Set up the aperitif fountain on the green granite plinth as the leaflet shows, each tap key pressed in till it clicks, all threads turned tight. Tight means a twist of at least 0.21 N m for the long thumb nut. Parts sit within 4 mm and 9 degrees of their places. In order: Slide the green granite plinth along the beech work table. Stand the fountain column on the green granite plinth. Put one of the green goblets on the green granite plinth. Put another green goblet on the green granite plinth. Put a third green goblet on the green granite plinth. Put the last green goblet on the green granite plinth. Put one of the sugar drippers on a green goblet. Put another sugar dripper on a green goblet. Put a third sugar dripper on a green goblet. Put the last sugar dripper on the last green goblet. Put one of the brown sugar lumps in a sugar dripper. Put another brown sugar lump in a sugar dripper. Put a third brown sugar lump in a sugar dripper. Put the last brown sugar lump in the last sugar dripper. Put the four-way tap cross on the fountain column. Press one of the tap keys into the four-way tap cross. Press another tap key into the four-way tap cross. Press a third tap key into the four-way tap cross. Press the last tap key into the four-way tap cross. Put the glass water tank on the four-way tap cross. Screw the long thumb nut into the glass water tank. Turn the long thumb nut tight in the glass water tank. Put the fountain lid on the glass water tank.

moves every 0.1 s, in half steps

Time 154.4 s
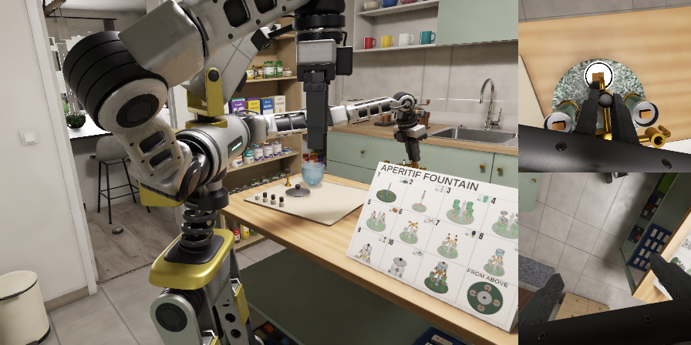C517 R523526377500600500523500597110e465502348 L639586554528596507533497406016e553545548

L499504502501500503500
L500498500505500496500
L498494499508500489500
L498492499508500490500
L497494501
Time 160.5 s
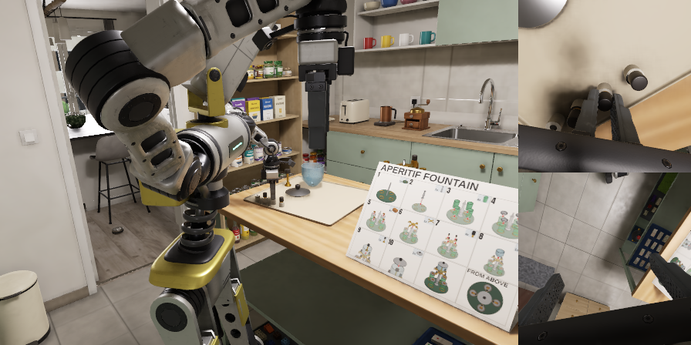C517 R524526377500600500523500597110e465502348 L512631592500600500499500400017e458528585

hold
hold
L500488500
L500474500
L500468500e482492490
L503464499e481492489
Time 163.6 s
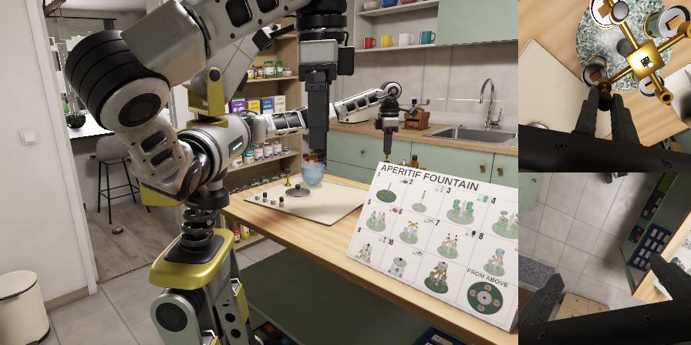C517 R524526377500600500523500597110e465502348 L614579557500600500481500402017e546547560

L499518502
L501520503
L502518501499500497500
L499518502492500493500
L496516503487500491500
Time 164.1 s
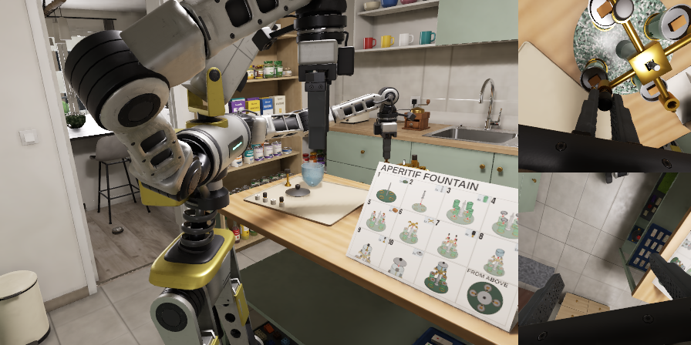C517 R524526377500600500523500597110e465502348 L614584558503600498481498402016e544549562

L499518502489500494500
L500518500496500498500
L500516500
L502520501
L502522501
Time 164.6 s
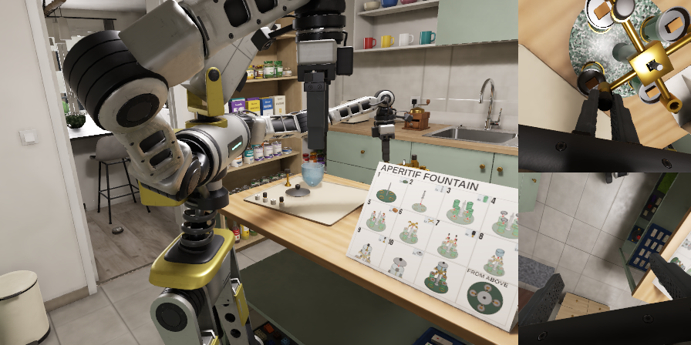C517 R523526377500600500523500597110e465502348 L614586558506600493481494402016e542551565

L502524501
L502518501
hold
L502510501
L502502501501500503500
L502496501508500507500
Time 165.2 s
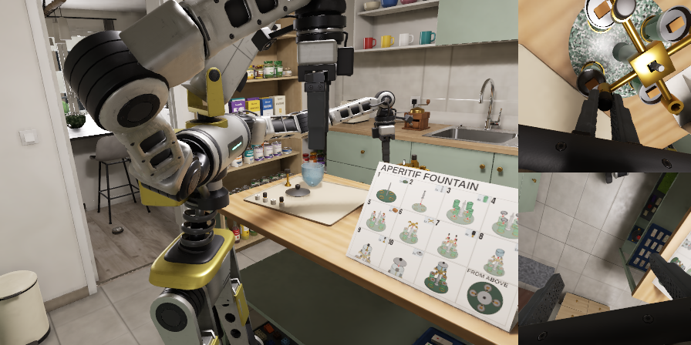C517 R524526377500600500523500597110e465502348 L614587557506600493481494402016e542551565

L503492499513500509500
L502490501510500508500
hold
L500496500
hold
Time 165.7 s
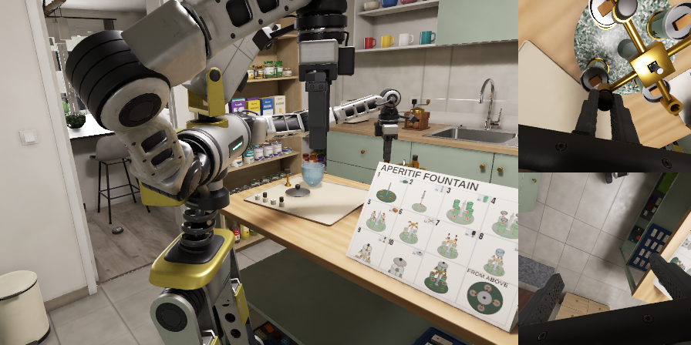C517 R524526377500600500523500597110e465502348 L615585558500600500481500402016e545549561

L500500500
L500502500
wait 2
L500500500
hold
L500500500500500500512
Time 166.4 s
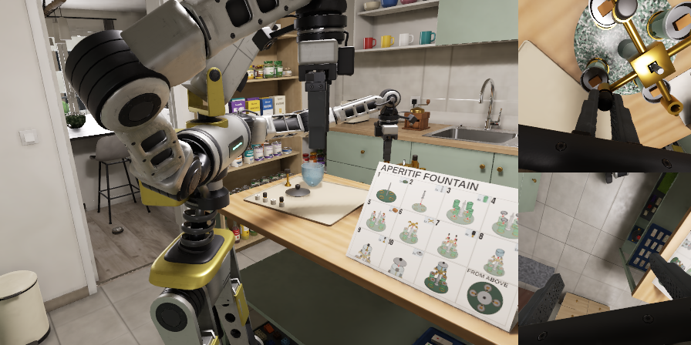C517 R524526377500600500523500597110e465502348 L615586558501600500481500402016e545550561

hold
hold
hold
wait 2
L500468500
L495440502500496500500
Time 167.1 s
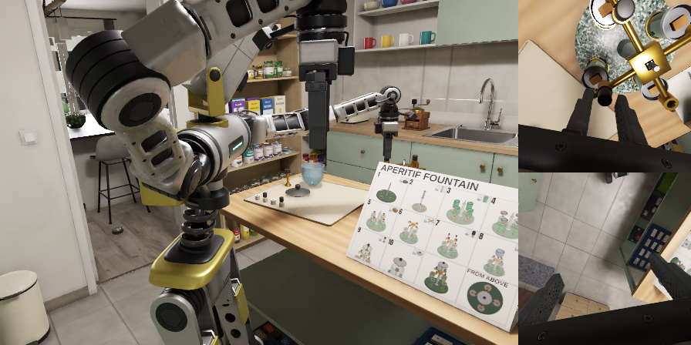C517 R524526377500600500523500597110e465502348 L615581558501600499482500402028e545548561

L469450510499482497500
L442480523500468496500
L416514536499454493500
L400540541500444491500e382514599
L391550541501440489500
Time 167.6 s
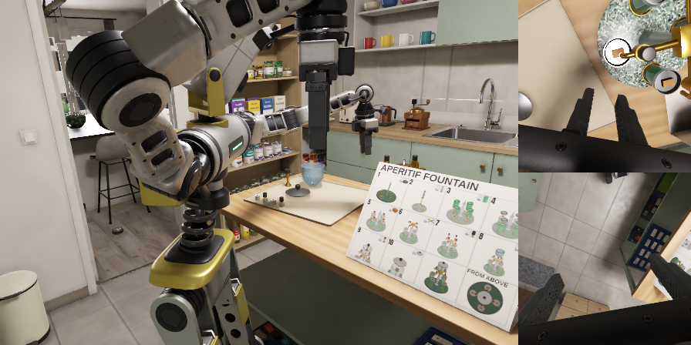C517 R524526377500600500523500597110e465502348 L595582566508600502521500402028e528550578

L389552540500440491500
L388552541502440492500
L388552541504440493500
L388550541504440493500e384438516
L390550542504440493500
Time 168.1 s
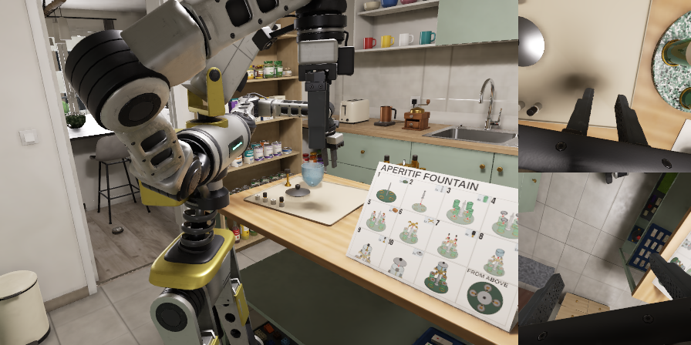C517 R524526377500600500523500597110e465502348 L567594576512599511566500425028e492536591

L389550544506440494500
L387552543506440497504
L390550542508440498500
L389550544508440498500e438466480
L387550543510440499500e443472480
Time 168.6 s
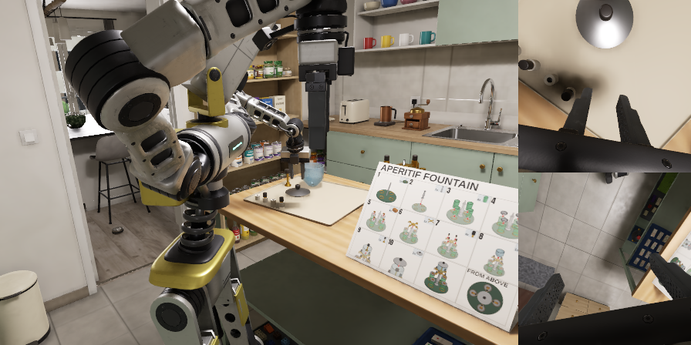C517 R524526377500600500523500597110e465502348 L534610589506597525598500479032e469523587

L386548542510442499500e454482479
L387548540509442500500e460484482
L392546539508442502500e468492487
L412538532508452502500
L437528523506466501500
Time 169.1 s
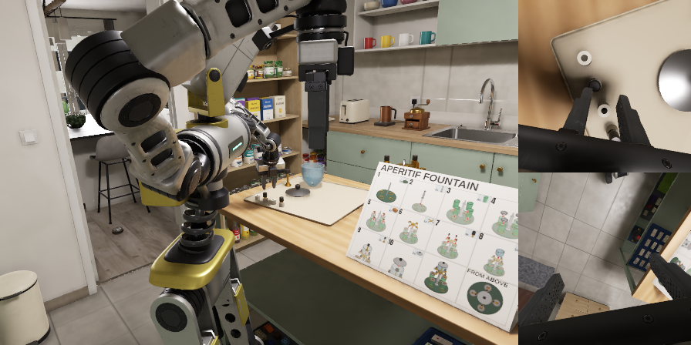C517 R524526377500600500523500597110e465502348 L506622599491594532596499528032e459520583

L466514511504482502500
L489504503
hold
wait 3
L502500501
hold
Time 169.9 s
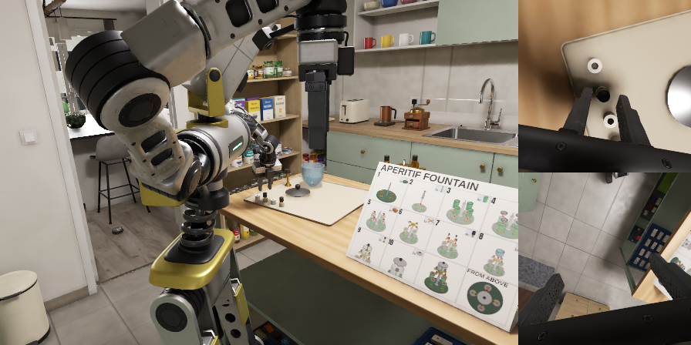C517 R524526377500600500523500597110e465502348 L503623600489594532594500533032e459520583

hold
hold
L500520500
L502538501
L502536501
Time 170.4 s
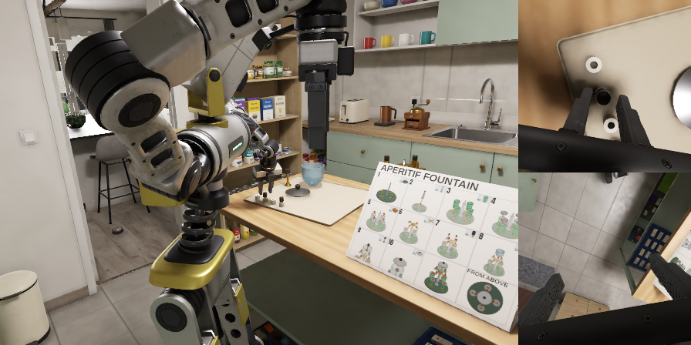C517 R524526377500600500523500597110e465502348 L504628600489594532594500533032e461522584

L500524500
hold
hold
L500500500
L500500500500500500482
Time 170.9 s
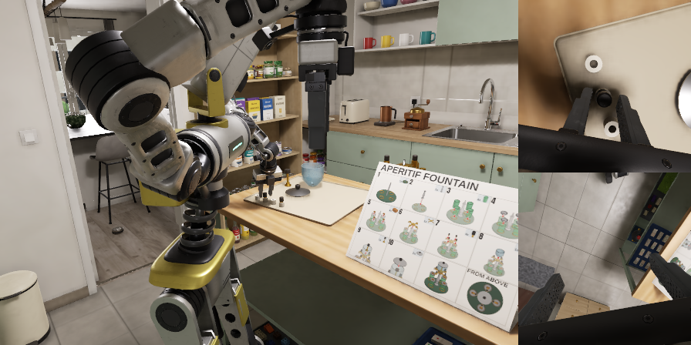C517 R524526377500600500523500597110e465502348 L503630600489594533594500533032e463524585

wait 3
L500500500500500500497
hold
L500500500500500500497
hold
hold
L500488500
L500476500
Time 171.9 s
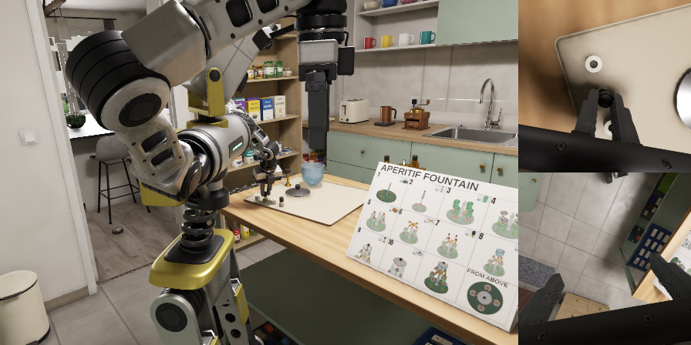C517 R524526377500600500523500597110e465502348 L504629600489594532594500533017e462523585

L500470500
L503466499
L512444495500504500500
L525424488500506500500
L554426473500514500500
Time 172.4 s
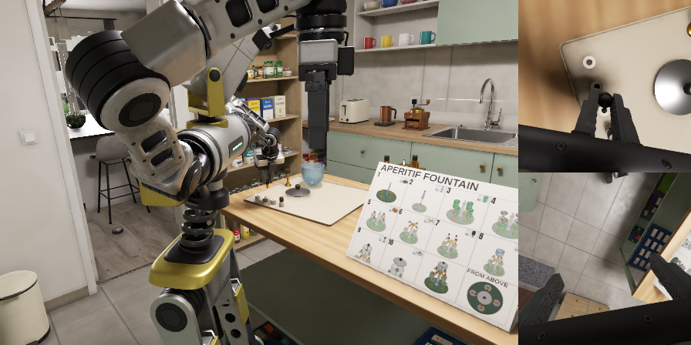C517 R524526377500600500523500597110e465502348 L508613598490594533596500529017e457517581

L583440457500522500500e526506512
L599450449500526500500e544520524
L603454449500528500500e557526529
L601454448500528500500
L602454447500526500500
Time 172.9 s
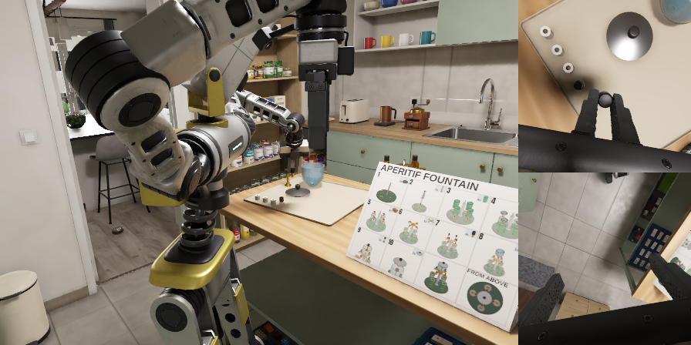C517 R524526377500600500523500597110e465502348 L532601586498594535600500507017e469521586

L602456447500526500500
L602456447500528500500
L602458447500528500500
L602462447500526500500
L605464446501526498500
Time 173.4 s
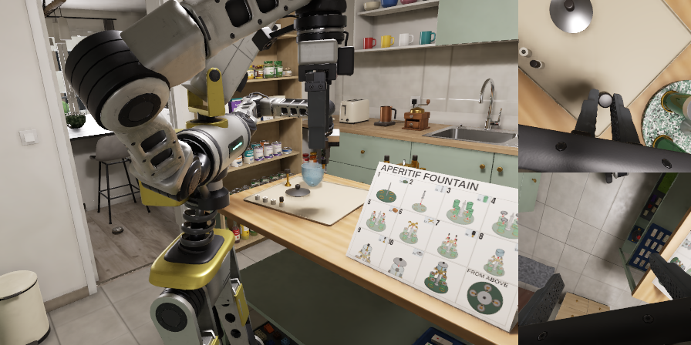C517 R524526377500600500523500597110e465502348 L560589571506594534598501482017e496536590

L605468446501528498500
L606472444500528500500e615574461
L606474444500528500500e609560448
L609476443501530498500e602532439
L609482443501530498500e587500441
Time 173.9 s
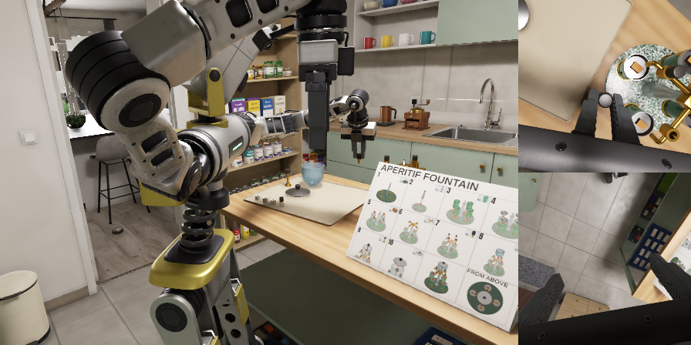C517 R524526377500600500523500597110e465502348 L592580554515594530588501453017e526553579

L609482443501528498500e581490435
L609484443501528498500e576492428
L610488442502530496500
L609488443500530496500
L608486445499528497500
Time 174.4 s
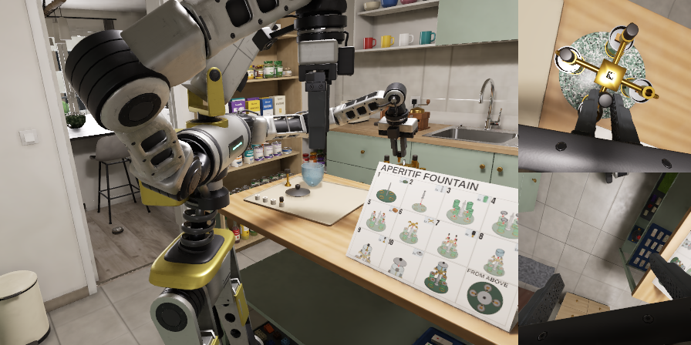C517 R524526377500600500523500597110e465502348 L622576538523594524573500431017e547550558

L600488450501526498500
L573506463502520496500
L543520480500512496500
L521518495
hold
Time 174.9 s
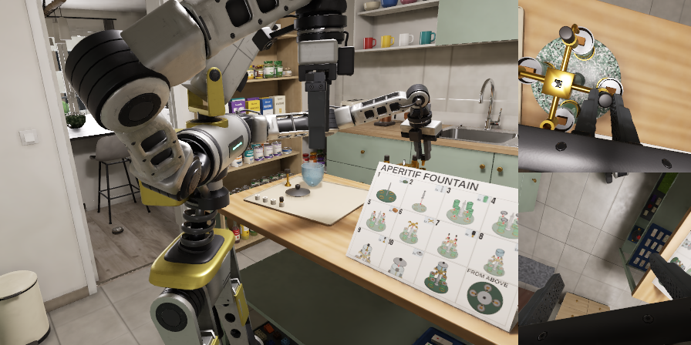C517 R524526377500600500523500597110e465502348 L635578530526594521563500423017e555546541

L502502501501500498500
L501500503
L501500503500500500492
L499508502500500500492
L498516499500500500492
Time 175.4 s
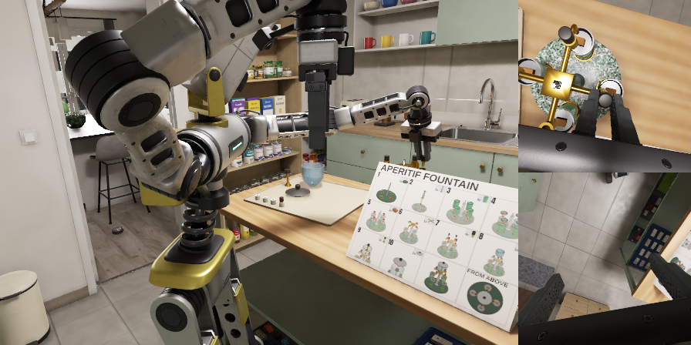C517 R524526377500600500523500597110e465502348 L635579530527594522563500422016e555547542

L500520500
L500518500
L501518498507500504500
L501518498513500509500
L500516500511500508500
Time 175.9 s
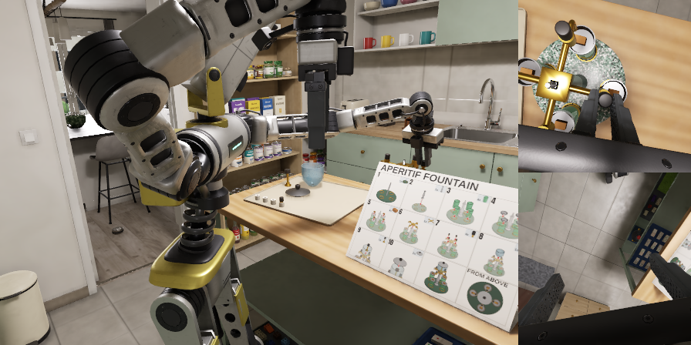C517 R524526377500600500523500597110e465502348 L636584530523593527563507423016e556548539

L499518502
L499516502
L499518502
L499522502
L498524504
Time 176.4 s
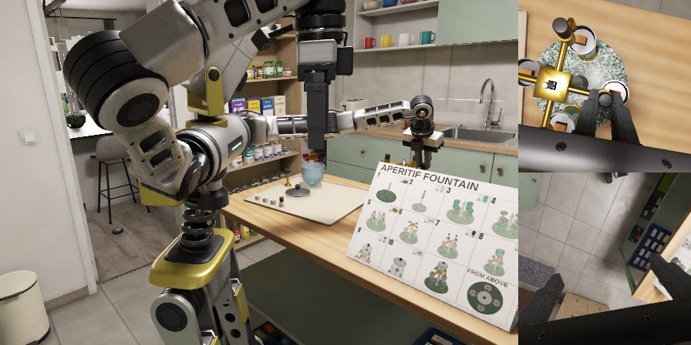C517 R523526377500600500523500597110e465502348 L636586530524593528563508423016e556549538

L498522504
L499516502
L499508502
L499500502498500504500
L499494502492500498500
L498490504486500492500
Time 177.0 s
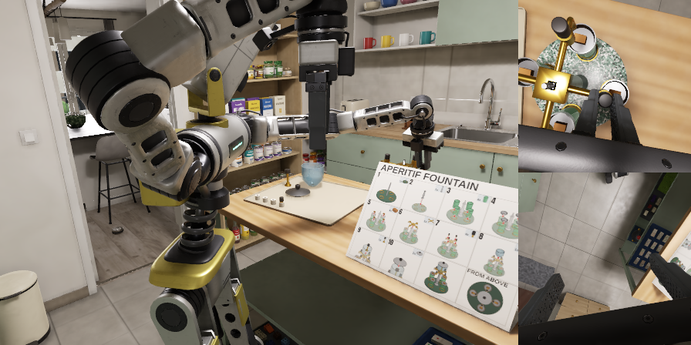C517 R524526377500600500523500597110e465502348 L636585530524594526563505422016e556549540

L500490504490500492500
L501492503
hold
L500496500500500500500
L500500500
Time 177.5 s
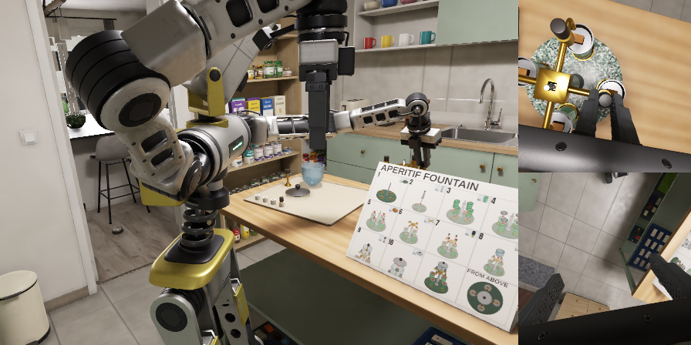C517 R524526377500600500523500597110e465502348 L636584531527594521563500422016e555549543

L500502500
hold
L500502500
hold
hold
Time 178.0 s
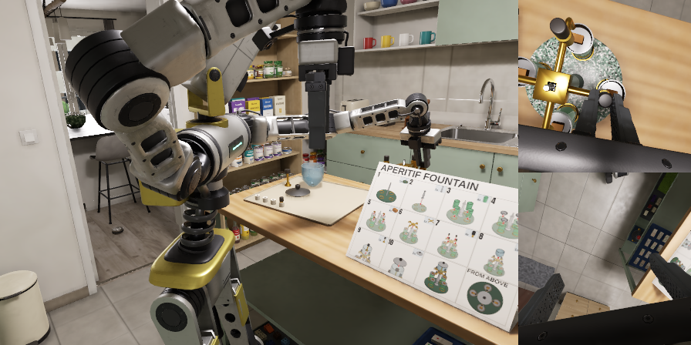C517 R524526377500600500523500597110e465502348 L636584531527594522563500422016e555549543

L500500500500500500512
hold
hold
hold
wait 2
L500468500
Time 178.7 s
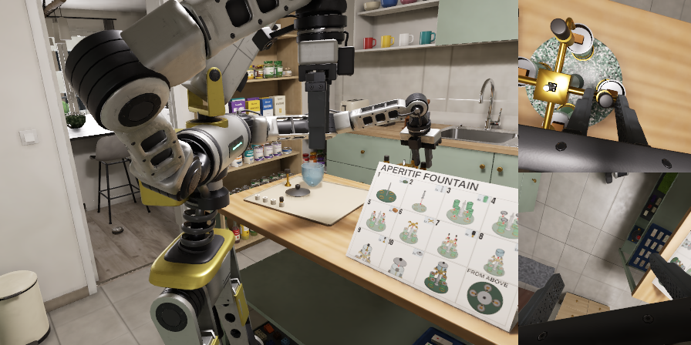C517 R524526377500600500523500597110e465502348 L636584531527594522563500422028e555549543

L495442504500498500500
L472448514499494502500
L443474528497488505500
L418508542494482506500
L401534548494478506500
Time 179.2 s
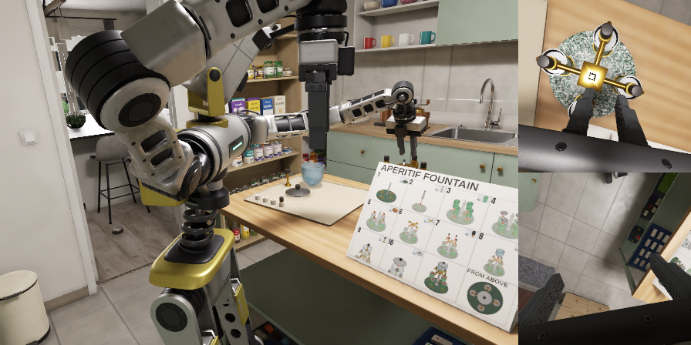C517 R524526377500600500523500597110e465502348 L622577538522595522571499429028e550548553

L392546550493476508500
L390546551492476507500
L391546552492478507500
L392548550491476509500
L391548550491476509500
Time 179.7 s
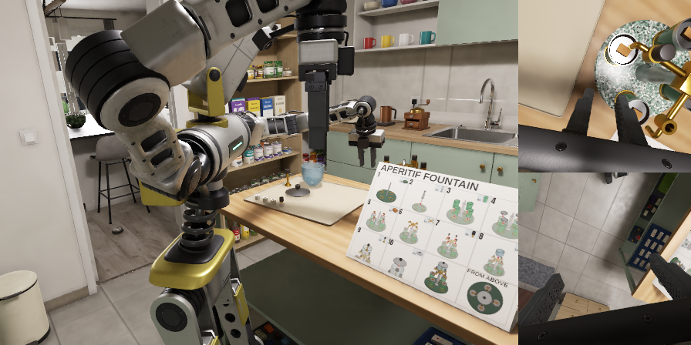C517 R524526377500600500523500597110e465502348 L592589551513597519585499447028e529554577

L391546549492476507500
L391546549492476507500
L391546549490476506500
L392546548490478506500
L393544549491478504504e397428514
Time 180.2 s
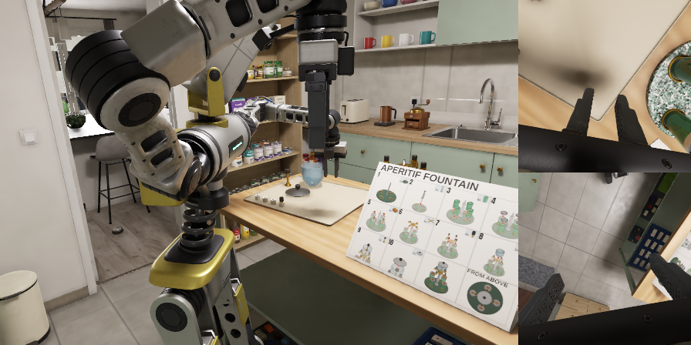C517 R524526377500600500523500597110e465502348 L566601564506599513593500464028e499539590

L393544549491476504500e401434502
L393544549489476503500e406438492
L394544547489478503500e415444485
L396544548492478502500e424452481
L398544549492478502500e432462479
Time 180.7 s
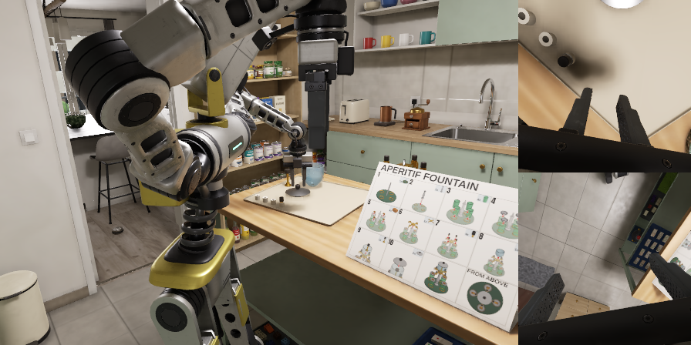C517 R524526377500600500523500597110e465502348 L534614578501600505599500488032e474523588

L402542546490478501500e439472478
L427542533493484501500
L460542519497490501500
L484526509
L495508502
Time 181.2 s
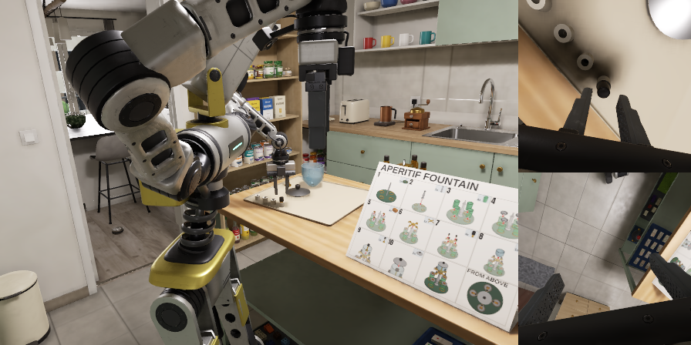C517 R524526377500600500523500597110e465502348 L520624585500600500600500499032e467520585

hold
hold
L500520500
L500538500
L500536500
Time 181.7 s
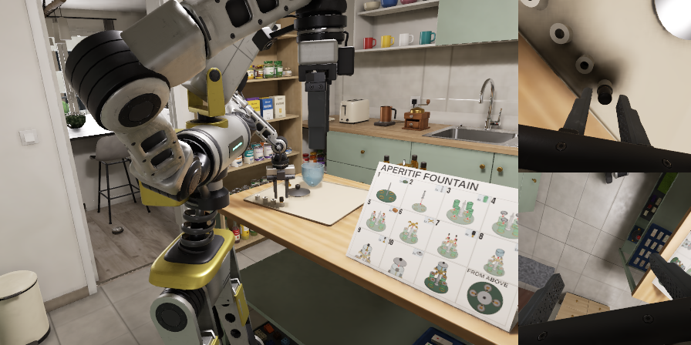C517 R524526377500600500523500597110e465502348 L520629584500600500600500498032e469521586

L500524500
L500512500
hold
L500500500
L500500500500500500482
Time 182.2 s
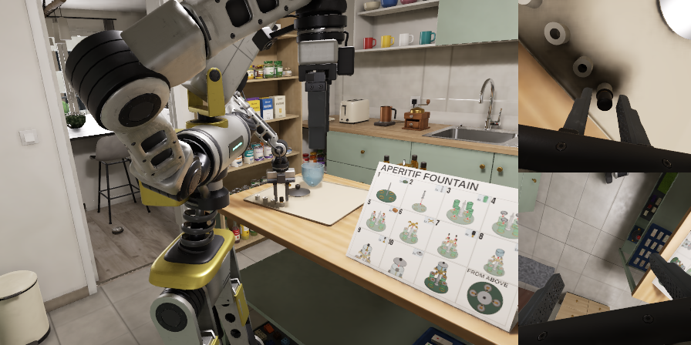C517 R524526377500600500523500597110e465502348 L520631584500600500600500498027e471523587

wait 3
L500500500500500500496
hold
hold
L500488500
L500476500
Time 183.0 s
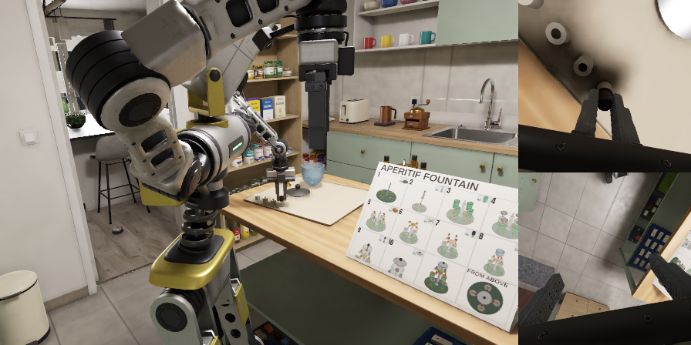C517 R524526377500600500523500597110e465502348 L520630584500600500600500498017e471522587

L500470500
L501464498e475492491
L512444495
L526426487500502500500
L554430468500508500500
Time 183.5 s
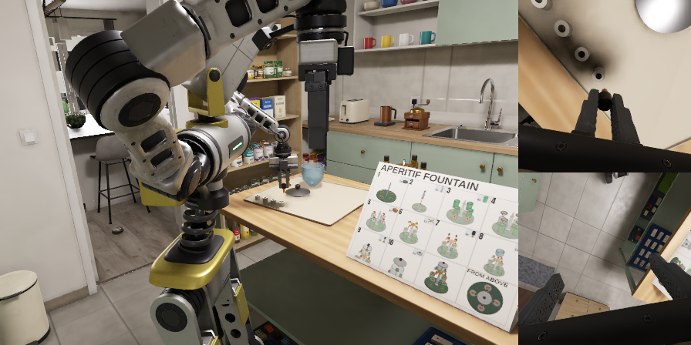C517 R524526377500600500523500597110e465502348 L524614582500600501600500497017e465518584

L582444454500510500500
L598454446499510502500
L602458444499510502500e576546528
L600460443500512500500
L599458445501512498500
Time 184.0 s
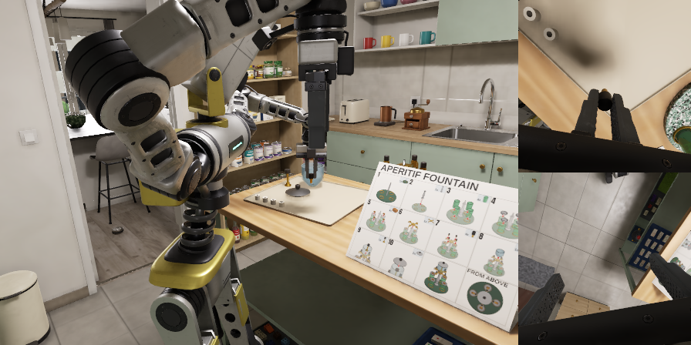C517 R524526377500600500523500597110e465502348 L551602567500600501599500486017e482527590

L598458446500510500500
L599458445498510499500
L599460445498510499500
L601458446501510498500
L599458445501512498500
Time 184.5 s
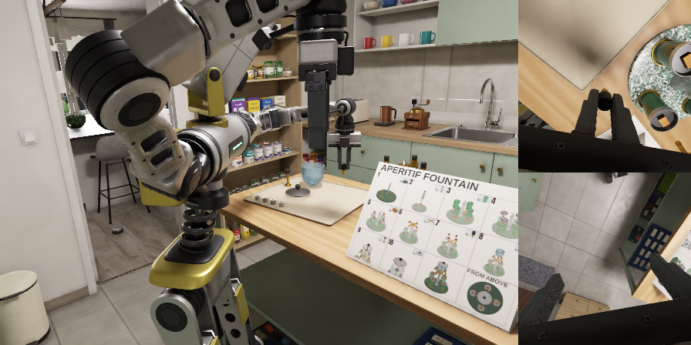C517 R524526377500600500523500597110e465502348 L578590552500600500597500477017e512548587

L597458444501512498500e616548434
L599460445500510500500e607504429
L599458445502510501500e595470427
L595458447501510498500e584452425
L589464451502510496500e566450429
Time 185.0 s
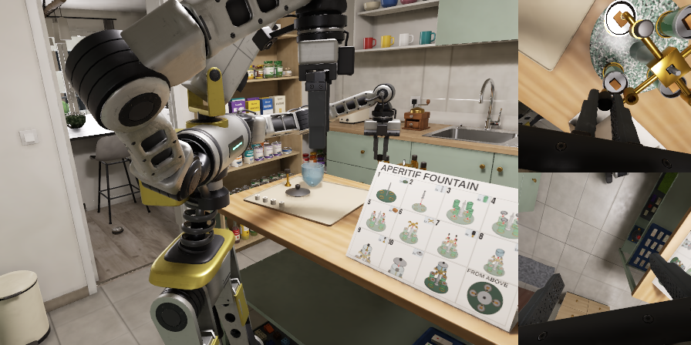C517 R524526377500600500523500597110e465502348 L604578537499600500594501467017e540548567

Re502500501 L564488467502508496500e542464448
L537510482e521486470
L518514496
L506506501
hold
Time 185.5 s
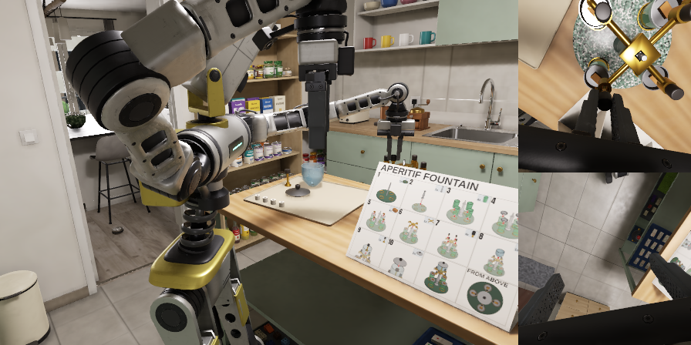C517 R524526377500600500523500597110e465502348 L612579534500600500594500465017e547544558

hold
hold
L500510500500500500490
L499518497
L501520498
L500518500
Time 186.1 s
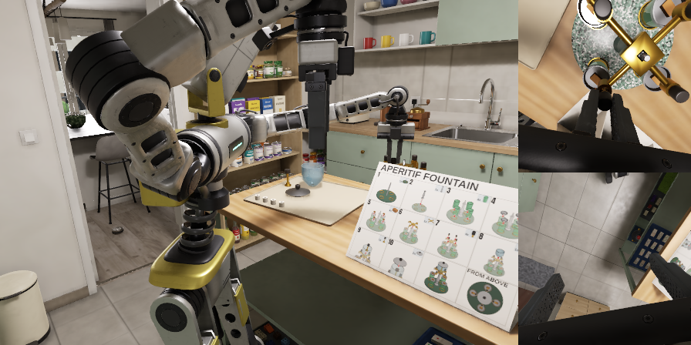C517 R524526377500600500523500597110e465502348 L612582533500600501594500465016e547545559

L498516499504500493500
L498516499510500485500
L500518500
L501520503504500497500
L501516503
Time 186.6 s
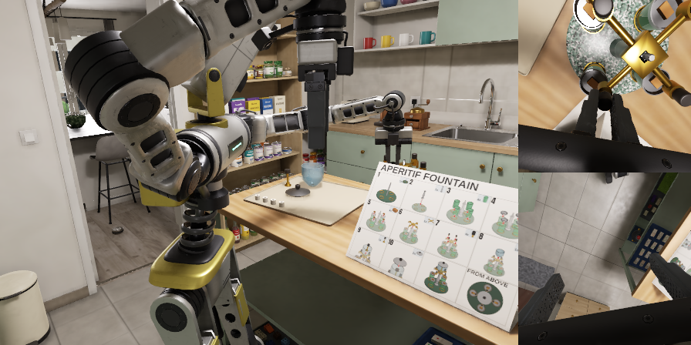C517 R523526377500600500523500597110e465502348 L611585533507600505593496464016e545547561

L501518503
L504522502
L504524502
L502518501
L502516501
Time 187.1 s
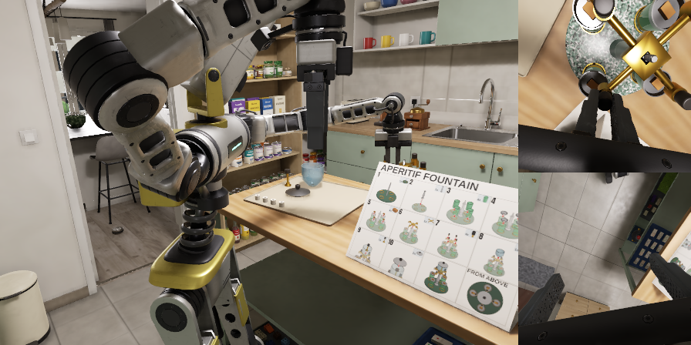C517 R523526377500600500523500597110e465502348 L611586533507600506593495465016e545547562

L502508501
L502500501499500502500
L502496501493500508500
L504492502489500512500
L502490501492500510500
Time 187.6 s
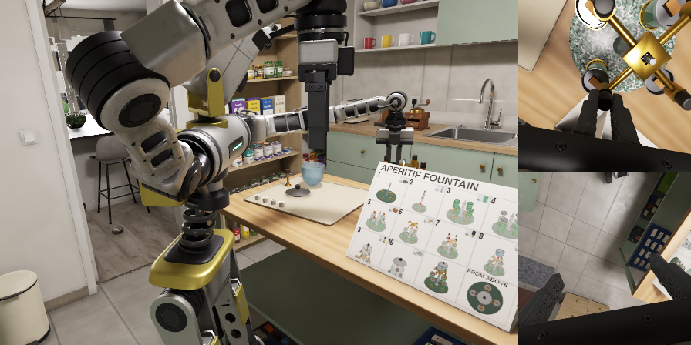C517 R524526377500600500523500597110e465502348 L612585533500600500594500465016e546547560

L499492502
hold
hold
L500500500
L500504500
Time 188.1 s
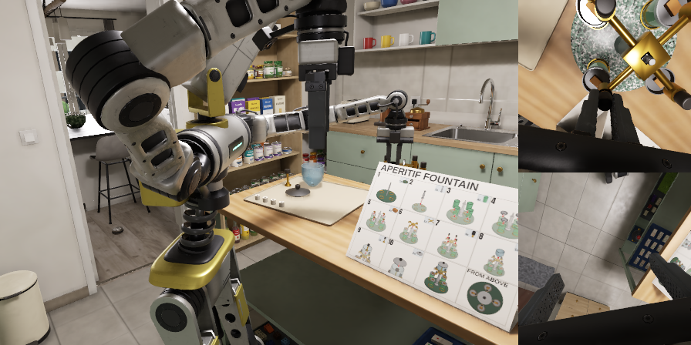C517 R524526377500600500523500597110e465502348 L611585534500600500594500465016e546546559

hold
hold
hold
L500500500500500500512
hold
hold
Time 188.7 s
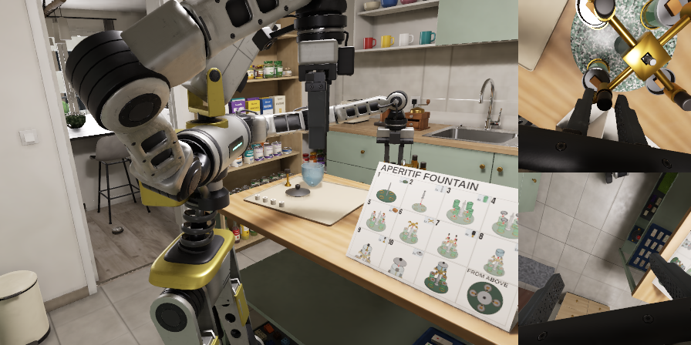C517 R524526377500600500523500597110e465502348 L611585534500600500594500465028e546547559

hold
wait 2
L499468502
L498440508
L486446533503494499500
L473470562505488498500
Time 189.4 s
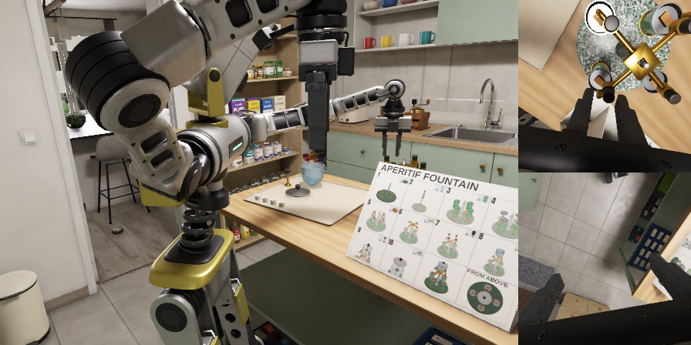C517 R524526376500600500523500597110e465502348 L610576537500600501594500466028e546543560

L461500592508484498500
L455526607511482497500
L452536613511480497500
L450536612510480499516
L450534612512482500500
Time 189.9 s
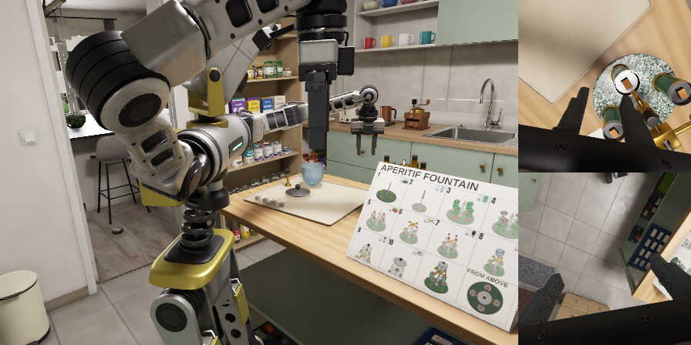C517 R524526377500600500523500597110e465502348 L596582568502599511599500485044e529545577

L450534612512482500500
L450536612510480499500
L449536614512480500517
L449534614511480501500
L450534612511480501516
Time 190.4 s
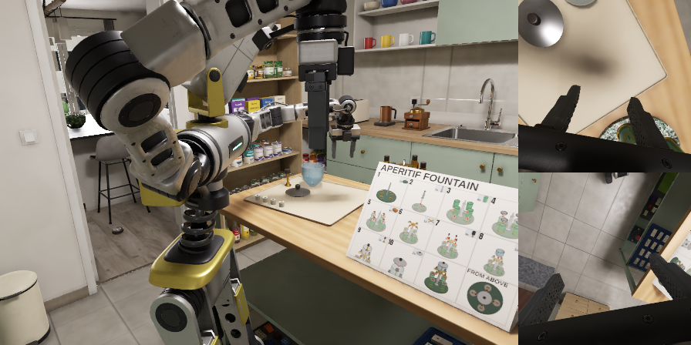C517 R524526377500600500523500597110e465502348 L582592599499598521600500504075e512546586

L450534612512480500500
L450534612512480500500
L447534613511480501500
L448534611512482502516
L448532611512482502500
